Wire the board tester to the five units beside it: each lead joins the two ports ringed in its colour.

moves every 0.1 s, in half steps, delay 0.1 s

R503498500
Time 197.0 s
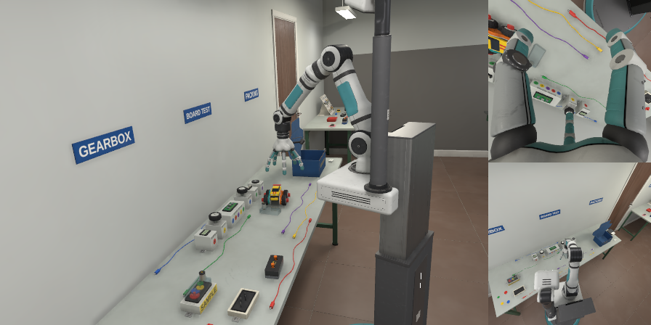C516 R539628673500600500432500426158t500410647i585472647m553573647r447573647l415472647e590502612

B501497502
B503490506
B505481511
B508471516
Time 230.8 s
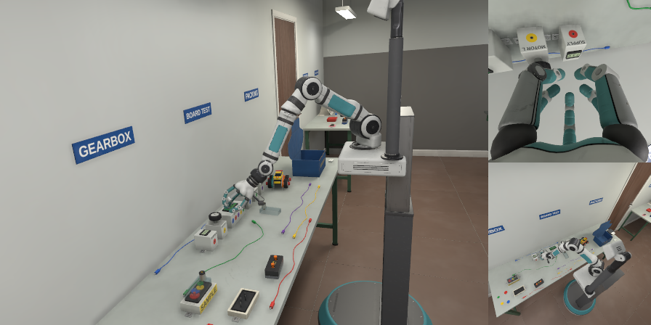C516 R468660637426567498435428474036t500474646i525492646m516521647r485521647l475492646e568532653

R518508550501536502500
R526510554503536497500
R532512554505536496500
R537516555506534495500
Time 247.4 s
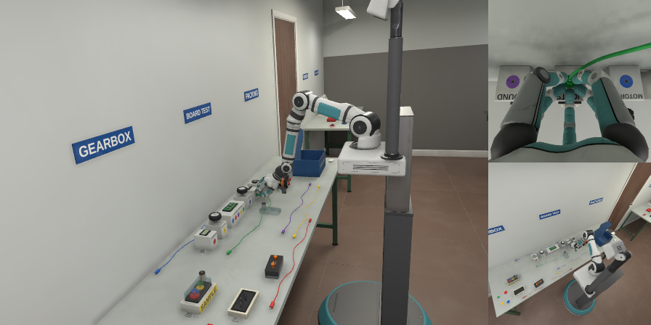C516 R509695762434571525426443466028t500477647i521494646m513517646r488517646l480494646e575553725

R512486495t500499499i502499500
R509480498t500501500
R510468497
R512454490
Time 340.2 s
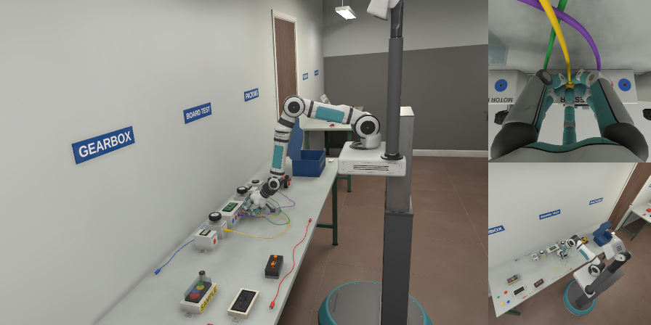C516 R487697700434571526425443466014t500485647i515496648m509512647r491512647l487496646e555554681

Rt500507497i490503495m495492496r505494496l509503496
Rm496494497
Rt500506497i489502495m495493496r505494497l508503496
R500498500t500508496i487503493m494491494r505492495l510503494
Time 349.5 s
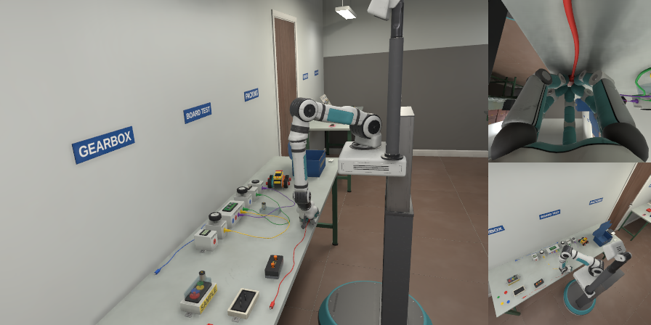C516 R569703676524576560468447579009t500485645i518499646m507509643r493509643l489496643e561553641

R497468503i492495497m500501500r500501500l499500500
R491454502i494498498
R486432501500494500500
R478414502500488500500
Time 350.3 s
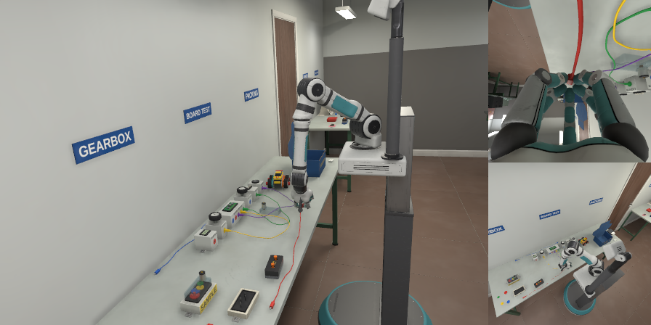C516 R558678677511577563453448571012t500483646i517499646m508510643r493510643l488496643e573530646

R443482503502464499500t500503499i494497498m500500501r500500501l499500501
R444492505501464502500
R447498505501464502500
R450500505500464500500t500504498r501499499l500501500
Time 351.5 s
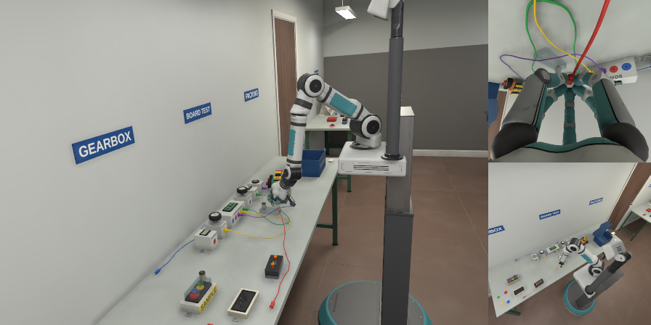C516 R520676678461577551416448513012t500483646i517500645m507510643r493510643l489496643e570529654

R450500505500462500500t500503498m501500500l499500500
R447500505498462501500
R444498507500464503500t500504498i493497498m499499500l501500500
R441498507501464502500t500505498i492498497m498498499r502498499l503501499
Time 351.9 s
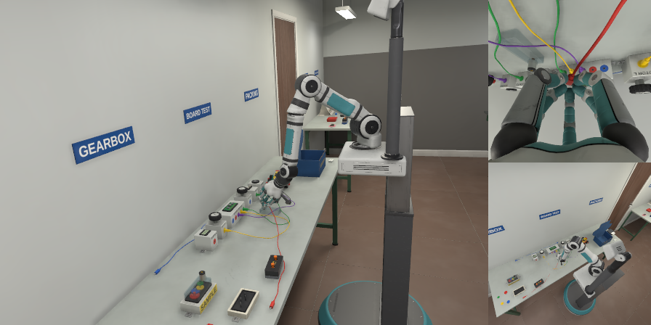C516 R508676679448577538415448489012t500483646i517500645m508510644r493510643l488496643e568530661

R437500505500464500500t500506497i490498496m498497498r503496498l504502498
R433500506498466501500t500505498i492497497m499498499r502498499l502501499
R437500505498470501500t500506497i491498496m498497498r502497498l502501499
R447498505500476500500t500507497i490498495m497496498r502496498l503502498
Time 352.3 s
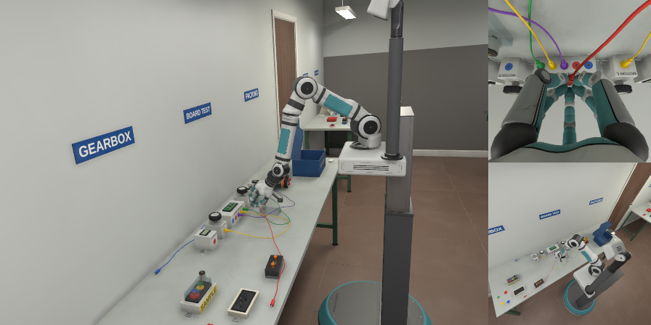C516 R493676680440576523421448467010t500484646i517500645m507509643r494509643l490496643e565533668

R460498505500484500500t500508496i488498494m497495497r503495497l504502497
R471498503498490501500t500506497i490498495m498497498r502497498l503502498
R486496501t500503498i494496498m501501500r500501500l499501501
R498496501500498500500t500502499i495495499m501502501r499502501l497501502
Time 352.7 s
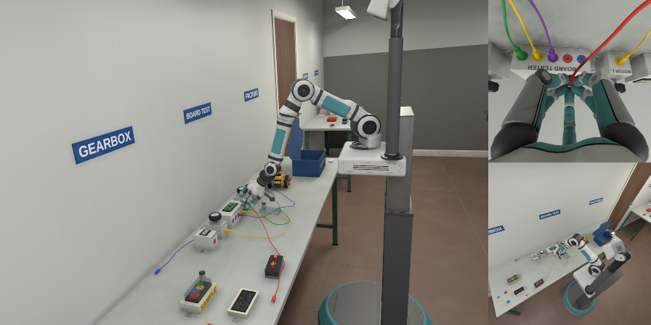C516 R484677680438576516425448459008t500485646i516501645m506508643r494508643l491496642e564535671

hold
hold
hold
hold
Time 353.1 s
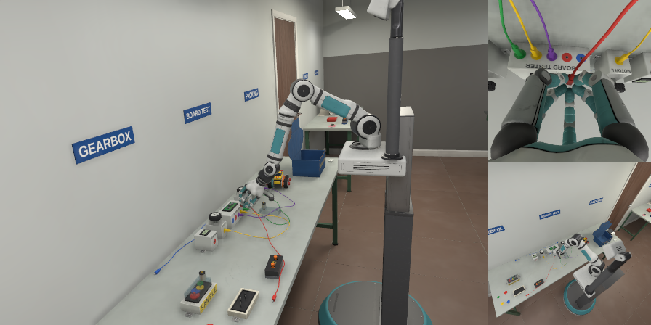C516 R484676680438577516425448458012t500483646i517500646m507510644r492510644l488496644e564535671

R503498500
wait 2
R503498500
R503500500
R501508502
R500520503
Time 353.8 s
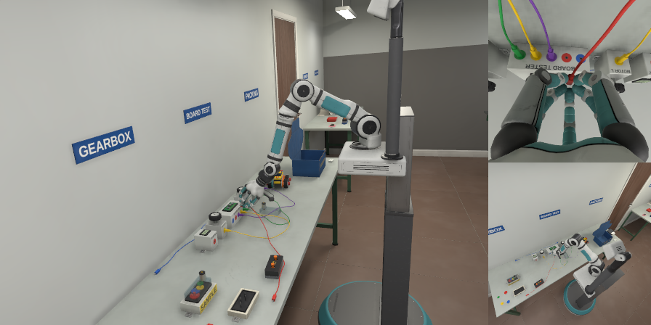C516 R484677680438577516425448458012t500483646i517500646m507510644r492510644l488496644e564536671

R499536506499498498500
R498550507497496497500
R495556507497496497500
R492554506499498496500
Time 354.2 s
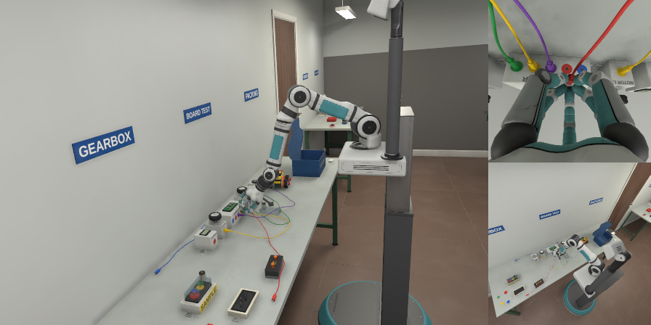C516 R482688681439578514425449457012t500483646i517500646m507510644r492510644l488496644e559544672

R489540509
R486524509
R488512507
R489504506
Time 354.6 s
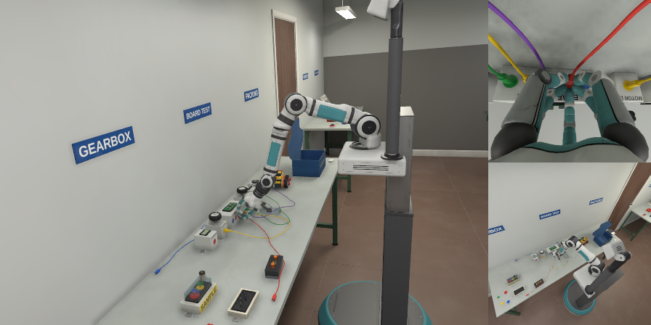C516 R479695683440579514425450457012t500483646i517500646m507510644r492510644l488496644e556551673

R491498505
R493496504
hold
Rt500504498i494497497r501499499l501500499
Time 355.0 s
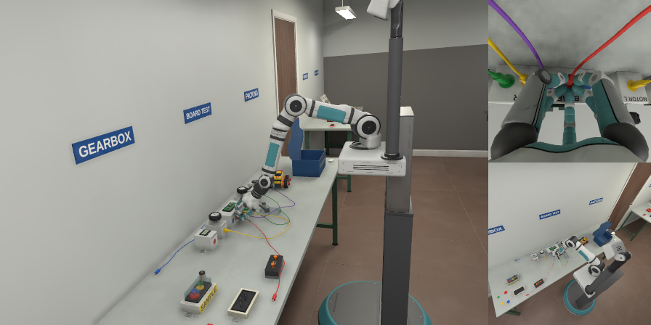C516 R477695683440579514425450457012t500483646i517500646m507510644r493510644l488496644e556552674

R501498502t500505498i492497497m499498499r502498499l502501499
Rt500506497i491498496m498497498r502497498l503501498
Rt500507496i489498495m497496497r503496497l505502497
R500498503500500503500t500509495i487499494m496494496r504494496l506503496
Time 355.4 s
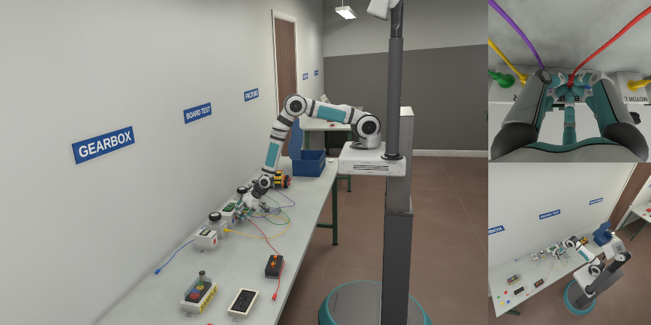C516 R477695683440579514425450457010t500484646i517500645m507509643r493509643l490496643e556552674

R497498503502500506500t500507497i489498495m497496498r503496498l503502498
R498498504505500512500t500506497m498497498
R498500504507500518500t500508495i487498493m496495496r504495496l505503496
R497500503507500518500t500510494i484499491m495493494r506493494l507504495
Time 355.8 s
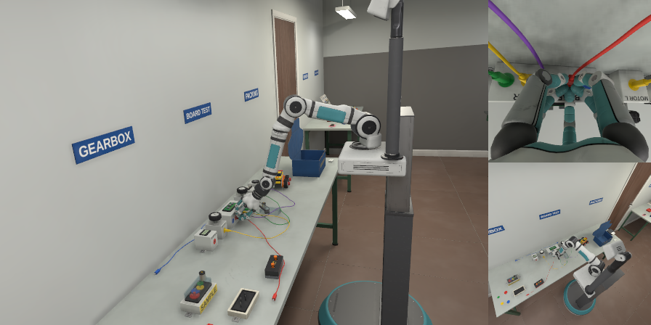C516 R477695684434573516429446456008t500485645i516501645m506508642r494508643l491496642e555554673

R495498504507500518500t500512493i482500490m493491493r507491493l510505494
R494496505507500518500t500513492i480500488m492490492r508490491l511506492
R495496504506500516500t500515491i477501486m491489490r509488489l512506490
Rm490488490r510487489l513507490
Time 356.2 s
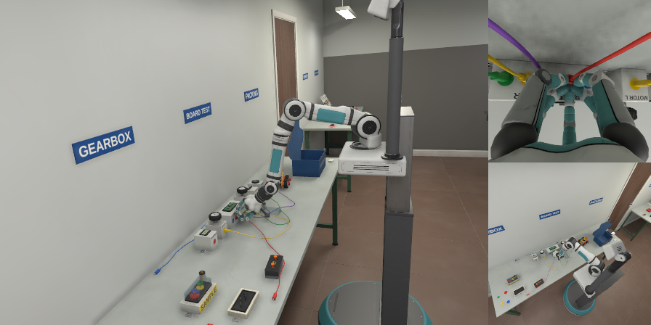C516 R476695684426565519435440453005t500485645i516501644m506506641r495507641l494496640e554558672

Rt500515491i477501486l512507491
R495496504500500503500
R497496503
hold
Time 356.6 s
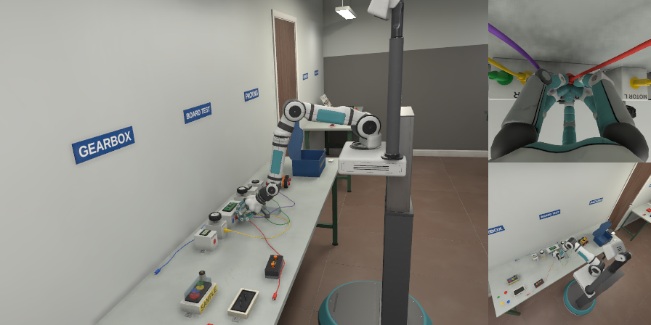C516 R476695684425564519436439453005t500485645i515501644m505506641r494507642l495496640e554558672

hold
R500498503t500508496i488500494m495494495r505494495l506503496
Rt500501500i499500500m500499500r501500500l500500501
Rt500499500i500499500m501500500r500501500l499500500
R501496502500502500500i500499499m501501500
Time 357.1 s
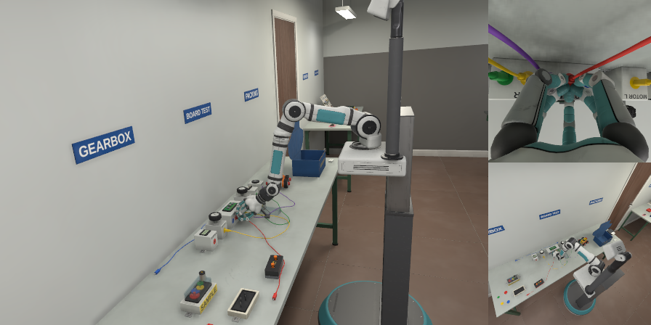C516 R476695684425563519437439453008t500484646i518501645m506507642r493508643l493495642e554558672

R509500498496508495500t500500499i500499499r500500499l500500499
R515502493494514492500t500500499m501501500r500500499l499500499
R518502490494518489500t500496499i503498499m502503500r498503499l496499499
R516504492494518489500t500496499i502498499m502503500l497499500
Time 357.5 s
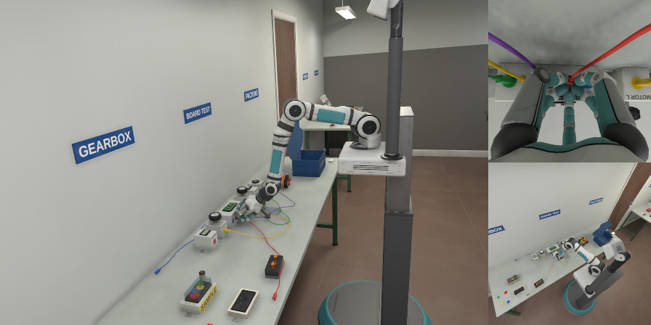C516 R479696683431568524429441461012t500482645i519500644m507508642r492510642l492494641e554556669

R510502497495512494500t500496501i502497501m504506502r497505502l492499503
Rt500497501i502495502m505507503r496506503l490499504
Rt500498501i502495502m504507503r496506503l490499504
Rt500498501i501496501m503505503r497505503l493499503
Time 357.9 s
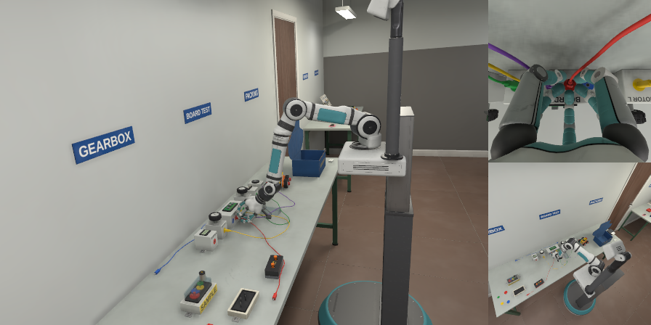C516 R480697682434570526426442466025t500477646i522495646m512515644r488515644l482493644e554556668

Rt500500501i500498501r499503502l497500503
Rt500504501i496500501m498498502r502498502l502501502
Rt500508501i492502501m496494501r504494501l506502501
R503498503t500510500i490503500r506492500l505502500
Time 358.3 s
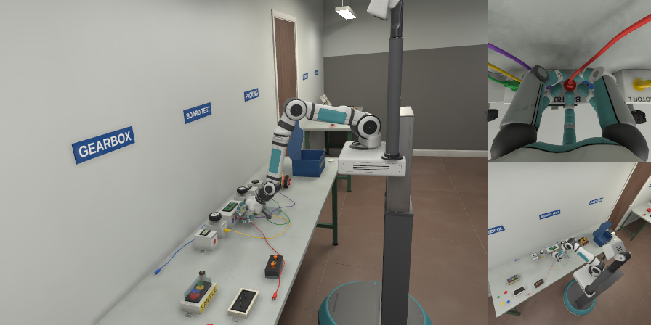C516 R480697682434570526426442466023t500481647i519494647m511516647r488516647l481494647e554556668

Rt500506499i494502499m496495499r504495499l506502499
Rt500502499m498498499r502498499l502501499
Rt500503497i493502495m496495496r503495496l506502496
Rt500505497i492502495m495494496r504494496l507502496
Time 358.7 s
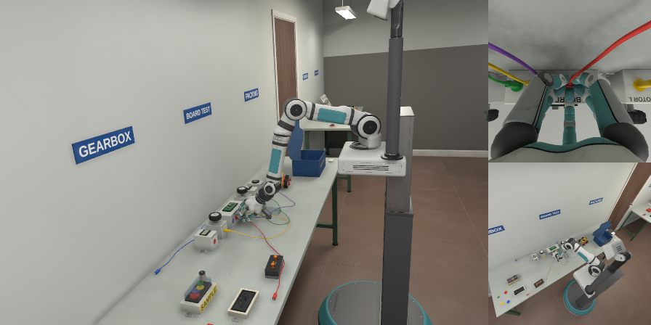C516 R480697683434570526426442466011t500486646i514496647m508511646r492511646l487496645e554556668

Rt500506497i490502495m495493495r505493495l508503496
Rt500507497i489503494m495492495r506492494l507503496
R503498500t500508496i488503493m494491494r507491493l509503495
Rr507491494
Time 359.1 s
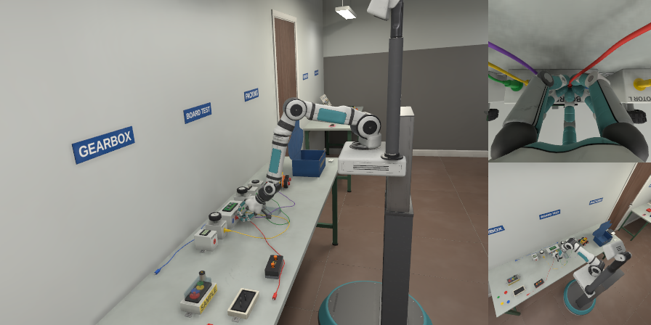C516 R480696683434570526426442466009t500488646i513497646m507510645r493510645l490497644e554556668

hold
R500498503i487503493m493491494r507490494
R495496504t500509495i485504491m492489492r508489492l510503494
R489496506t500510494i484504490m491488491r509488491l512504493
R485494507t500511493i483505489m491487490r509488490l512504492
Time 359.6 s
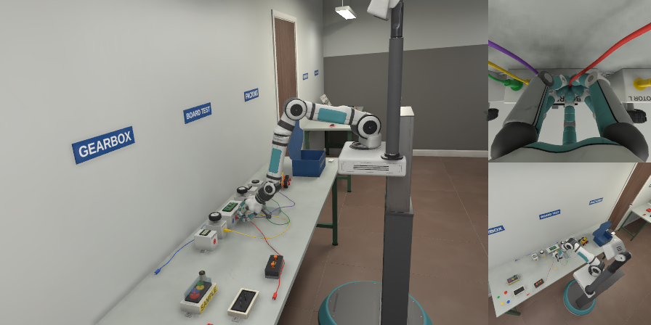C516 R479696683434570526426442466007t500487646i513497646m507509645r493509645l491496644e554556668

Rr509488491l512505492
Rt500511494
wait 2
R494500502
R497504500
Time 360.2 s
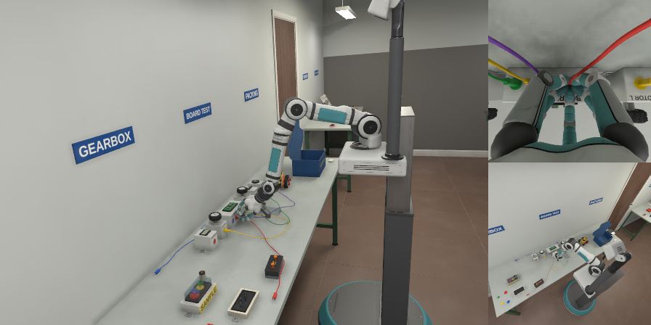C516 R479696683434571525425443466006t500487646i513497646m507508644r495508644l491496643e554556668

R494502502
R487500506
R484498508
R482498510
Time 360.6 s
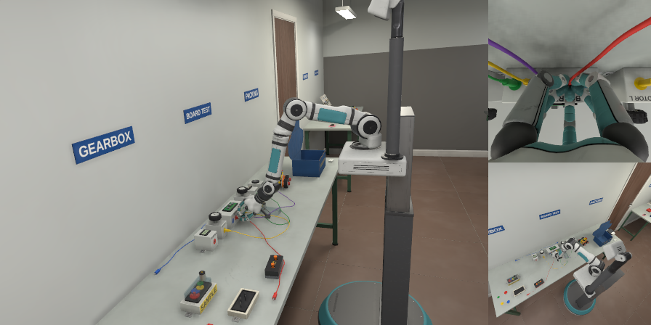C516 R478696683434570526426442466006t500487646i513497646m507507644r495508643l491495643e554556668

R481498508
R481496508
R484496508
R485498507
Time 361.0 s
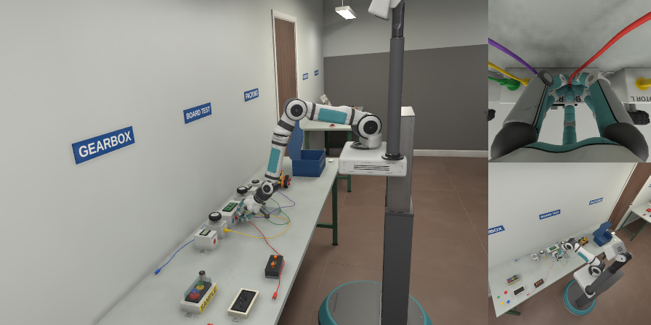C516 R478696683434571525425443466005t500486646i514496646m508507644r495506643l492495643e554556669

R487498506
hold
hold
R495496504t500510494i484505491m492492494r505493495l508505495
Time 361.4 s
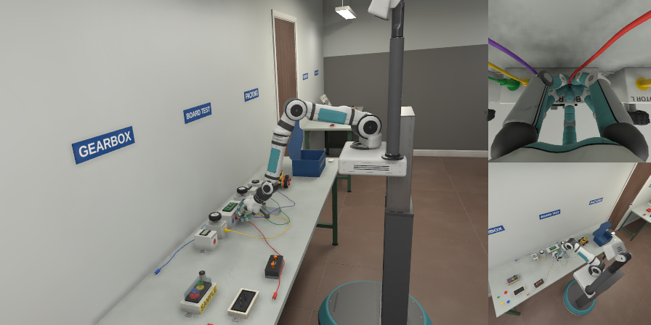C516 R478696683434571525425443466005t500486646i514496646m508507644r495507643l492495643e554556669

R503496500t500502497i495501496m498501498r499501499l498502499
R503496500t500491500i507497500m505511502r492511503l488498503
R503494500t500488501i511495501m508514503r490514504l484497504
R509490498t500488501i512495501r492511503l487497503
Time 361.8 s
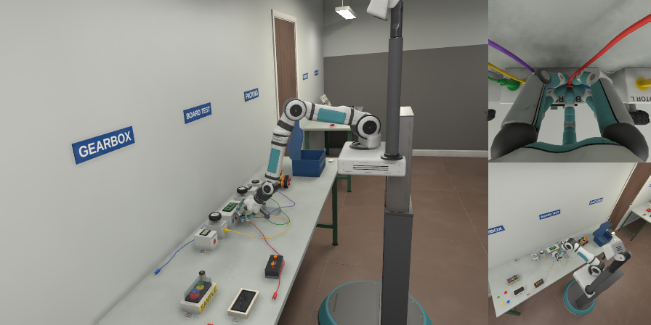C516 R478696683434570526426442466023t500479646i519494646m511515645r489515645l482494645e554556668

R513488497t500495500i507497500l493498501
R512486498t500499500i502499500
R509480498
R510468497
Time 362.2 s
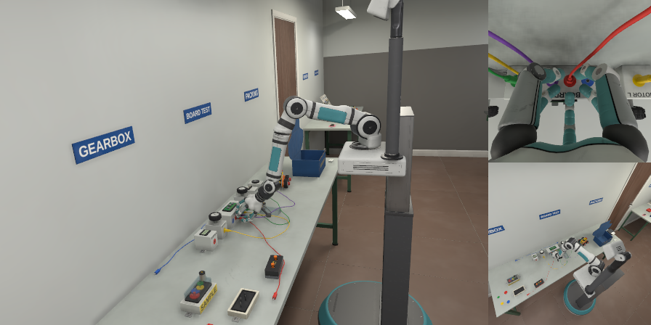C516 R480693682434570526426442466036t500474646i525492646m516521647r485521646l476492646e555553668

R515456493
R523440481500496500500
R531430462500492500500
R533438439499486498500
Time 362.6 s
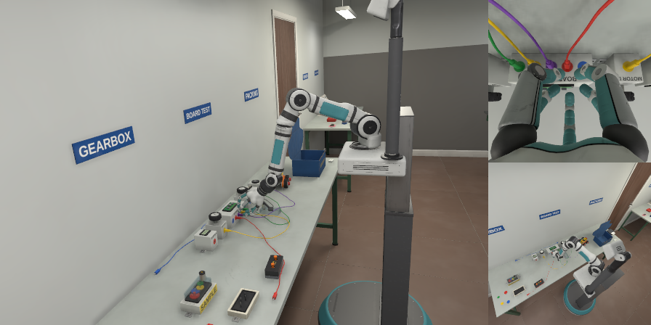C516 R484681677433570523427442464036t500474647i525492646m516521647r485521646l476492646e561541665

R530456420499480498500
R527478410500476500500
R526490406502472499500
R526496406500468497500
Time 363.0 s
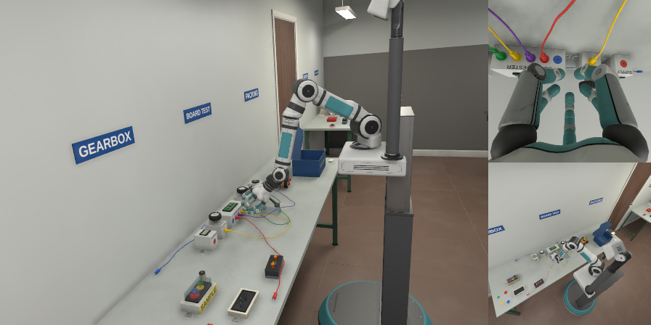C516 R490675657431571512434443451036t500474647i525492646m516521647r485521646l476492646e566534657

R523496406499466498500
R524498410499466498500
R523496411499464498500
R522496414499464498500
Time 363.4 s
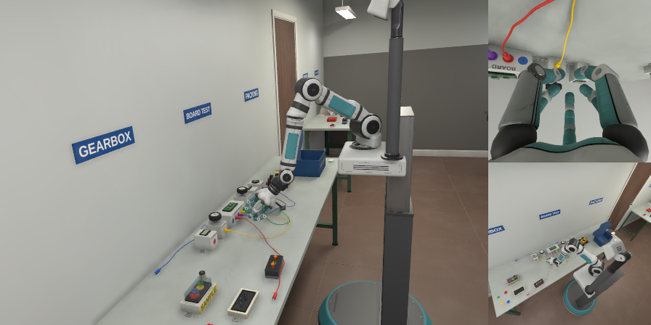C516 R495675636431572493448444436036t500474647i525492646m516521647r485521646l476492646e569533650

R521496415499464498500
R521496418500464497500
R521496418500464497500
R521496418499464498500
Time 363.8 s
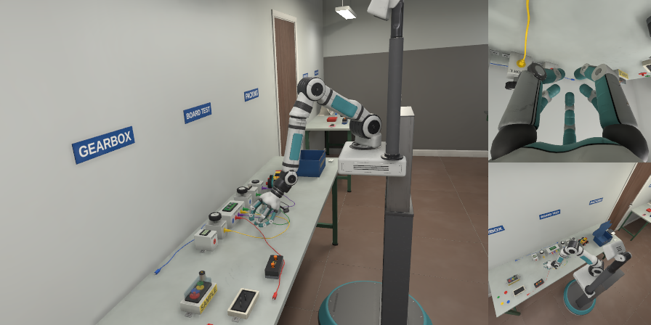C516 R500674616437574475466445423036t500474647i525492646m516521647r485521646l476492646e571532645

R522496420499464498500
R521496418500464497500
R519496417500464497500
R521498418500464500500
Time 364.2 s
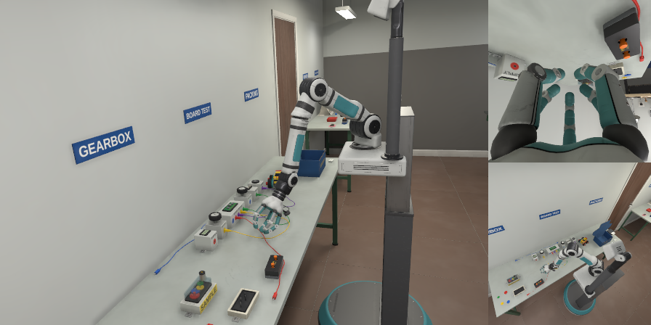C516 R504674597447575460487446417036t500474647i525492646m516521647r485521646l476492646e572533640

R521496415500464500500
R521496410500464497500
R522496407500464497500
R523496406502466499500
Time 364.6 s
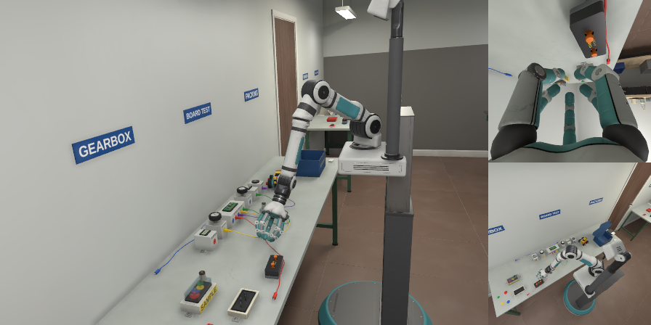C516 R509674577461576448510447416036t500474647i525492646m516521647r485521646l476492646e574536633

R525496404500468500500
R525494404500470500500
R523496408502474499500
R520496424500480500500
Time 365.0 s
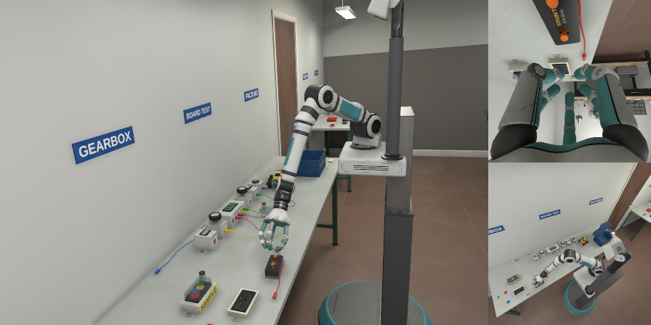C516 R514674555474576441528448419036t500474647i525492646m516521647r485521646l476492646e576540625

R517496442500486500500
R512496459500490500500
R510496471500494500500
R506498485
